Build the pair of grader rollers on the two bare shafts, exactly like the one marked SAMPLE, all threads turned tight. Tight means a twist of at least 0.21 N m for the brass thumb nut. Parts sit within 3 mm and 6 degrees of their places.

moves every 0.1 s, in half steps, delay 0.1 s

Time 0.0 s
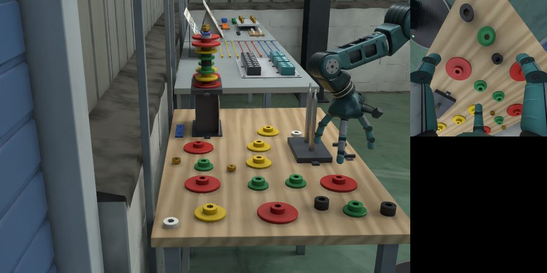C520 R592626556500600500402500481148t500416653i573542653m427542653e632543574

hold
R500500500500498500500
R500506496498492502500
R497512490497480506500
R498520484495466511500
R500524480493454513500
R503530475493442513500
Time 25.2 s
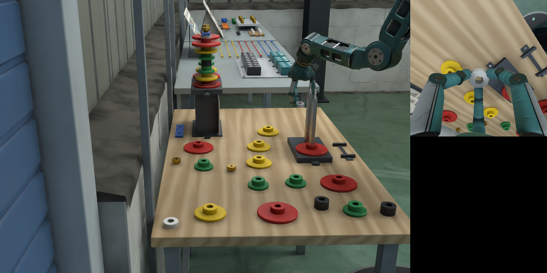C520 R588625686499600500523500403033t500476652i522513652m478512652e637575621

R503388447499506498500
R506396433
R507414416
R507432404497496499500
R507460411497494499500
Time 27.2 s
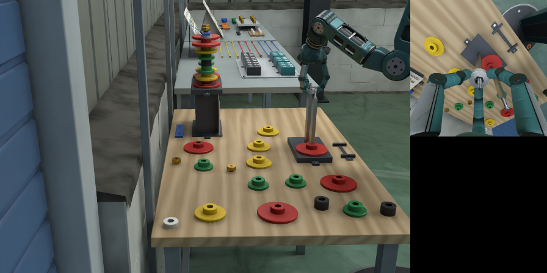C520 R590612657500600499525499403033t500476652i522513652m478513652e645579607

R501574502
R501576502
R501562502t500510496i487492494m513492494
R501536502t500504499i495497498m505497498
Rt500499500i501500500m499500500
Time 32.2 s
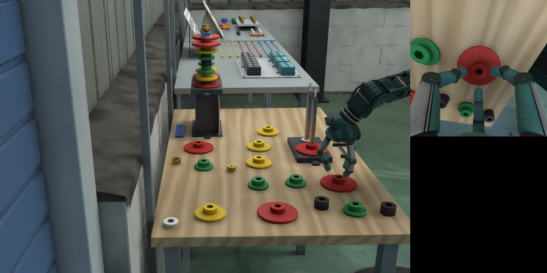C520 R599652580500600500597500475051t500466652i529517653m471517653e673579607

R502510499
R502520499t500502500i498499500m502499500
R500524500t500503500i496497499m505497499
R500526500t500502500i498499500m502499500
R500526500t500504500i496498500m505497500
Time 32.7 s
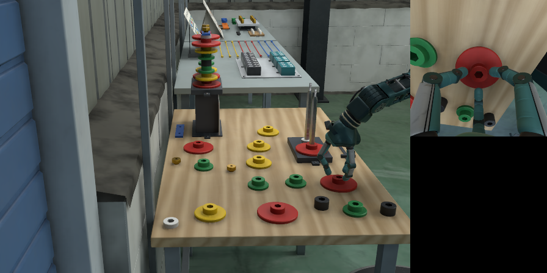C520 R600657580500600500597500475045t500469652i527515652m474515652e671579606

R500522500t500504500i496498500
R500512500t500504500m504497500
Rt500504500i496498500m505497500
Rt500499500i501500500
Rt500501500i499500500m501500500
Rt500505498i493496497m506496497
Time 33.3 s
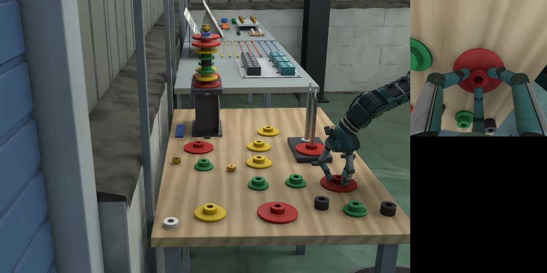C520 R599660580500600500597500475037t500472653i525514653m478513653e671579606

Rt500510497i488493495m511493494
Rt500508497i489494496m510494495
R501494502t500509497i488493496m511494495
R501470502
R500440500500502500500
R498408501500504500500
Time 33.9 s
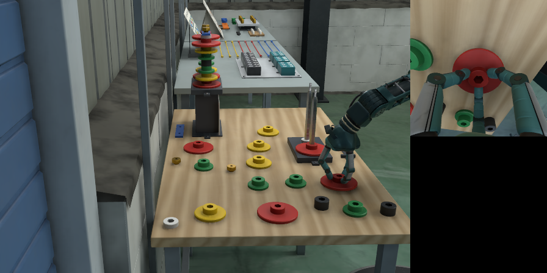C520 R600655580500600500597500475034t500473652i523513652m480512652e672579607

R498388501500506500500t500510496i487493494m512493494
R496378505500508500500t500512496i485492493m514492494
R495376508500510500500t500513495i484491492m515491493
R489376513501514497500i484491492
R484380519501516497500
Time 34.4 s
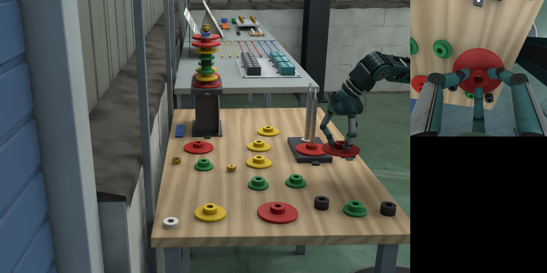C520 R599628581499600499595501469034t500474652i523513652m480512652e674579608

R473388533502522499500
R465400550502530499500
R456422574501542497500
R451446596499548498500
R454466612502552499500
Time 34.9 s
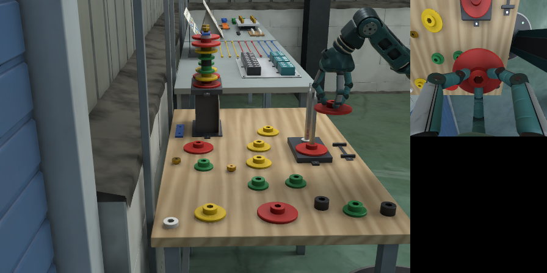C520 R590600595500600499582499443034t500474652i523513652m480512652e655581598

R465478620502552499500
R475486625502554499500
R485492626503552501500
R498496628503550501500
R509498626502548499500
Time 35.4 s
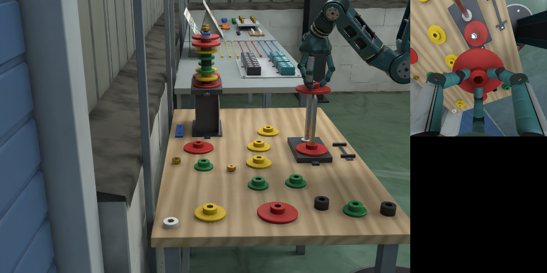C520 R584596626500600498547499412034t500474652i523513652m480512652e642579603

R518500625503548498500
R525500618504546500500
R527500594503536501500
R523500568503526501500
R513500537502514499500
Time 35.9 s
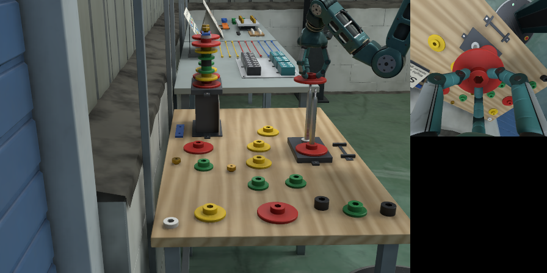C520 R589596653500600498514498401034t500474652i523513652m480512652e637577610

R505500511502506499500
hold
hold
R499512498502498499500
R497528499500496500500
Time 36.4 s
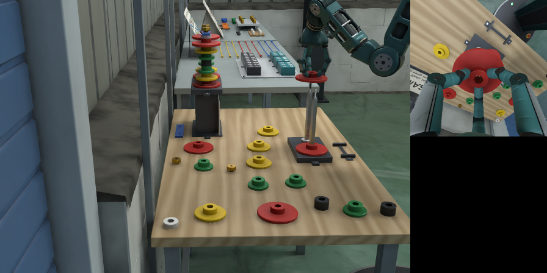C520 R590596657500600499507499400034t500474652i523513652m480512652e637577612

R499536498
R500534500
R500534500
R500536500
R500536500
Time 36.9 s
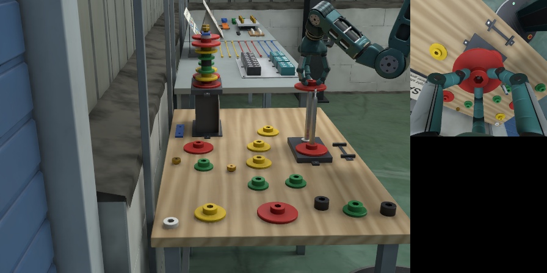C520 R590605657500600499509499400034t500474652i523513652m480512652e641578609

R500540500
R499560498
R500576500
R502576499i483491492m514491493
R500562500t500510496i487493494m510493495
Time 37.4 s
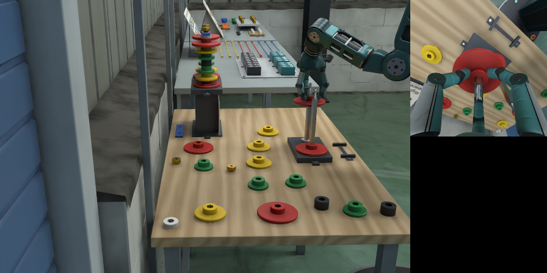C520 R590621657500600499509499400034t500474652i523513652m480512652e646580606

R500536500t500503499i496498499m504498499
Rt500499500i501500500m499500500
Rt500499500i501501500
Rt500498500i501501500m499501500
Rt500498500i502501500m498501500
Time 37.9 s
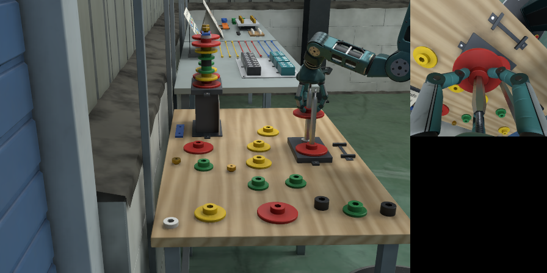C520 R590627657500600499509499400038t500472652i525514653m478513652e647580606

Rt500497500i502501500m495503500
Ri502501500m495503500
hold
Rt500499500
hold
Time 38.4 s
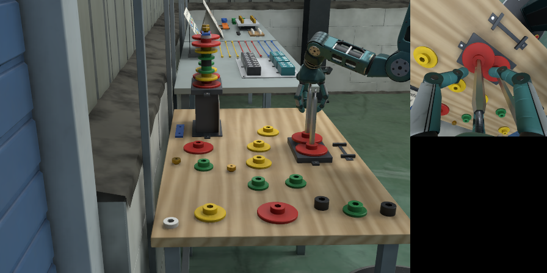C520 R590627657500600499509499400045t500469652i527515653m473516652e647580606

hold
R500470500t500498500i502501500m498501500
R500436500
R500404500i502501500m498501500
R499388498
R492392495500496500500
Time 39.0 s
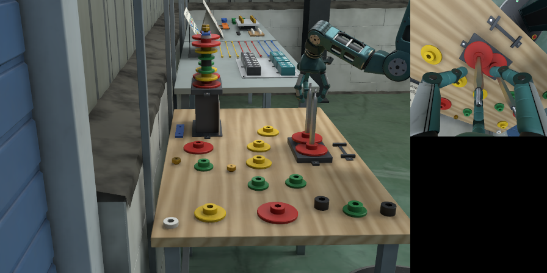C520 R590612657499600500509500400050t500467652i529517653m471517652e643579608

R483410487499492498500
R457448468499482498500
R432482450499472498500
R420524438499466498500
R418556438500466500500
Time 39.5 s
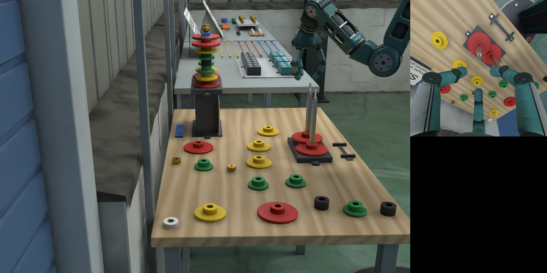C520 R579597649500600500525500403050t500466652i529517653m471517652e633576609

R423580439498470501500
R428590443499472503500
R431594448499474503500
R432596450499476503500
R435598451499478503500
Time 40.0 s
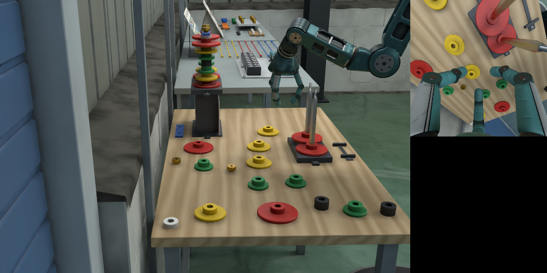C520 R559619634501600500549499413050t500466652i529517653m471517652e629576605

R437602450499478503500
R441604454499480503500
R448602461499484503500
R466586474499488503500
R482566485
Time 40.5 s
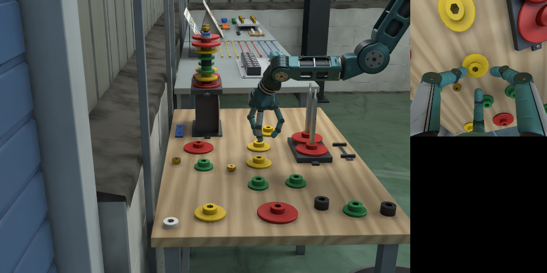C520 R544645622501600499564499423050t500466652i529517653m471517652e617570603

R494538494499498503500
hold
hold
hold
R500510500
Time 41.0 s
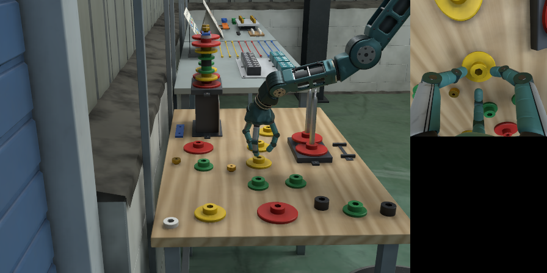C520 R543652621500600499566499424050t500466652i529517653m471517652e615569603

R500520500i499500500
R500526500t500504499i495497498m505497498
R500526500t500502500i498499500m502499500
R500524500t500505500i496498500m504498500
R500520500i497498501
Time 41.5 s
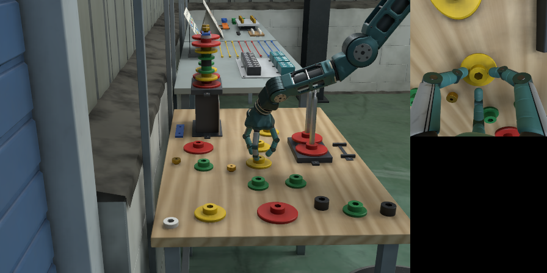C520 R543657621500600499565499424044t500469652i526515652m474515652e612567603

R500512500t500504500i496498500m504498500
R500504500t500505500i496498500m504498500
Ri495497500m504498500
Rt500499500i500500499m504498500
Rt500503499i496498498m502499499
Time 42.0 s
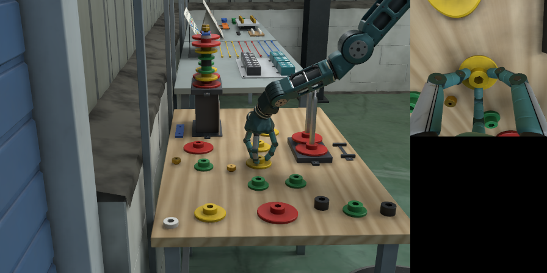C520 R543660621500600499565499424036t500473653i523513653m478513653e609565603

Rt500508497i490494496m508495496
Rt500511496i487492495m511494495
R500496500i488493495
R498470501501498502500
R501440502501496502500
R505412501500492500500
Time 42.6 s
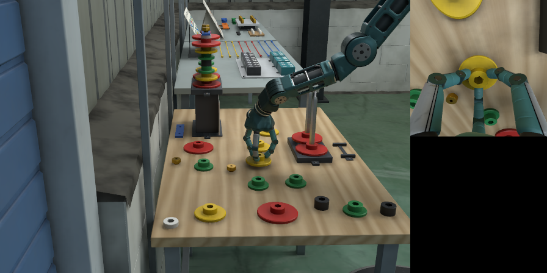C520 R543654621499600500566500425034t500475652i522513652m478512652e615569603

R509394504499490498500t500511496i486492494m513492494
R515384505499488498500t500513495i485491493m514492493
R524380509500490500500i484490492m515491493
R534382514500492500500
R545386517499492498500
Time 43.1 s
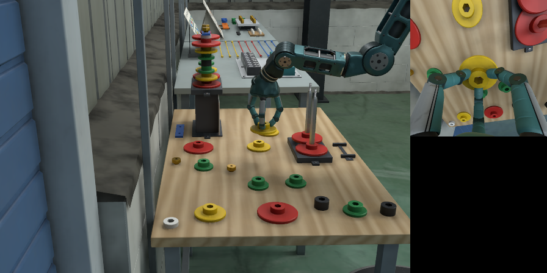C520 R548624623499600500573501431033t500475652i522513652m479512652e627575603

R560394522
R573404528
R590420532501502497500
R599436536501506497500
R607454538499510498500
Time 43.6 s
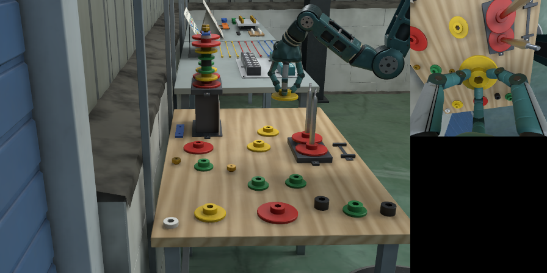C520 R566602629499600500574501433033t500475652i522513652m479512652e634577604

R608470539499512498500
R594482534501512497500
R572492526501512497500
R540498516
R513500506
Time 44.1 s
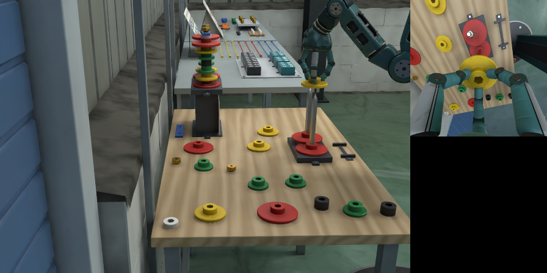C520 R590595637499600499567500426033t500475652i522513652m479512652e647580604

hold
hold
R498506501500494500500
R499512498500490500500
R499520498500490500500
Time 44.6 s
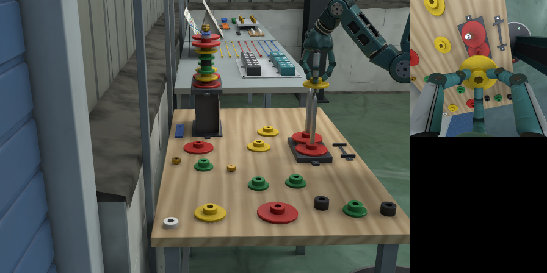C520 R590597637500600499569500428033t500475652i522513652m479512652e649580603

R499528498500494500500
R500532500
R500534500
R500532500
R502534499
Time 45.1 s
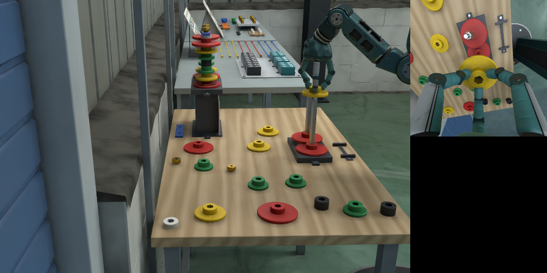C520 R590605637500600499571499430033t500475652i522513652m479512652e654581601

R500536500
R500542500i485490493
R500560500
R500576500
R499572498i485490493m514491493
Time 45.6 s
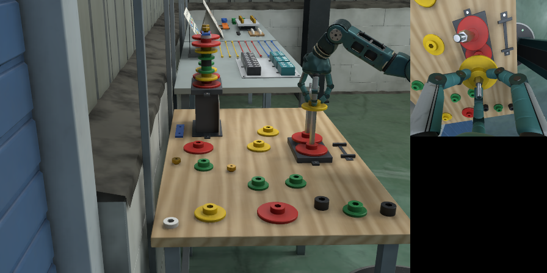C520 R590619637500600499571499430033t500475652i522513652m479512652e659581598

R501558497t500510496i488492495m511493495
R502532499t500503499i496497499m504498499
R500510500t500499500i501500500m499500500
Rt500499500m499501500
Rt500498500i501501500m499501500
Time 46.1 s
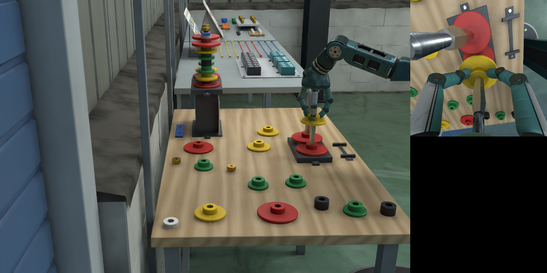C520 R590627637500600499571500430037t500473652i523513653m477513652e661581597

Rt500498500i502501500m498501500
Rt500496500i503502500m497502500
hold
hold
Rt500499500i502501500m498501500
hold
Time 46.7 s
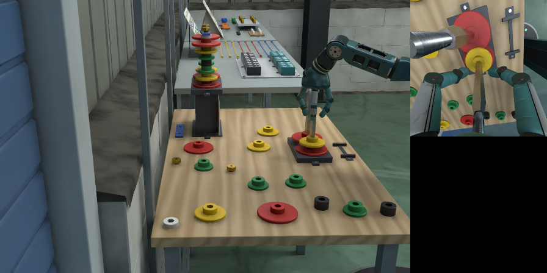C520 R590627637500600500571500430046t500469653i527516653m473516652e661581597

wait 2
R500468500t500498500i502501500m498501500
R500432500
R498396501t500498500
R498382501
R487390501
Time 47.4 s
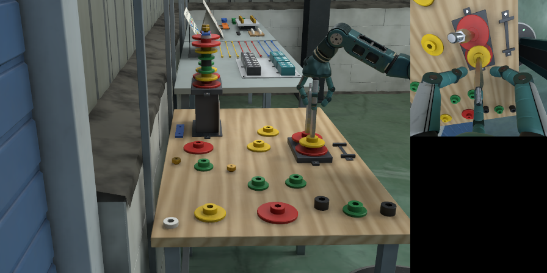C520 R590611637499600500571500430050t500467653i529517653m471517652e656581600

R469416500
R439456500
R413496499
R403544498499502498500
R407580498500504500500
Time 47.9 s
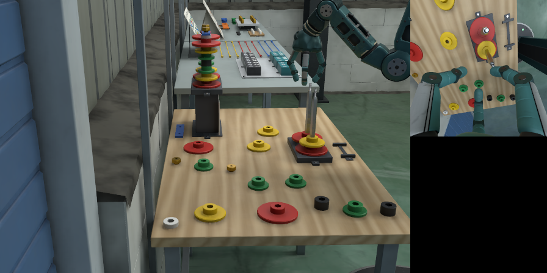C520 R576598637500600500571500430051t500466653i529517653m471517652e638578606

R419604498501508502500
R428612497501510502500
R435616497501510502500
R438618498500512504500
R446614500500512504500
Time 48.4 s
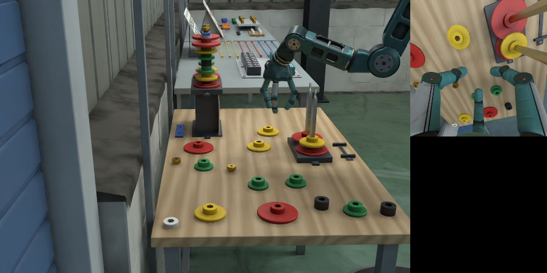C520 R556626636502600499566499425051t500466653i529517653m471517652e628575607

R453610500501512502500
R467594499501510502500
R480578498502508503500
R492550498502506503500
hold
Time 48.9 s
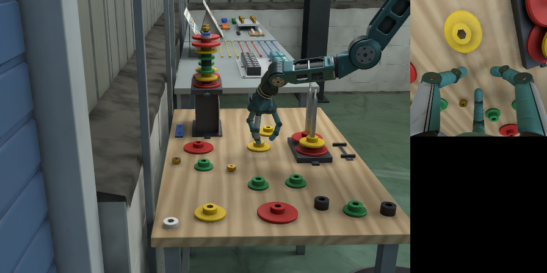C520 R546649636501600499559499419051t500466653i529517653m471517652e617570608

hold
hold
hold
B502500495
B505500482
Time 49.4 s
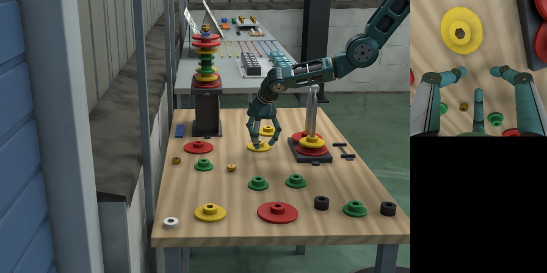C520 R546652636500600500558500419051t500466653i529517653m471517652e615569609

R499502503 B510500466
B515499451
R499502506 B519499439
B522499431
B523499428
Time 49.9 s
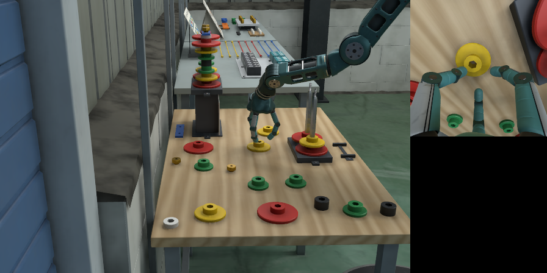C520 R548652659500600500544500410051t500466653i529517653m471517652e612569623

B522498427
B521499432
B519499441
B515499453
B510499465
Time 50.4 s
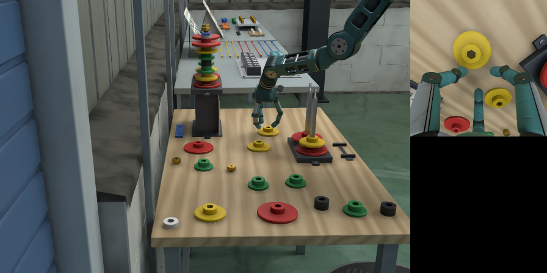C520 R557652693500600500521500402051t500466653i529517653m471517652e610569641

R499498497 B505500483
hold
R499496494500500500500
R499498497
hold
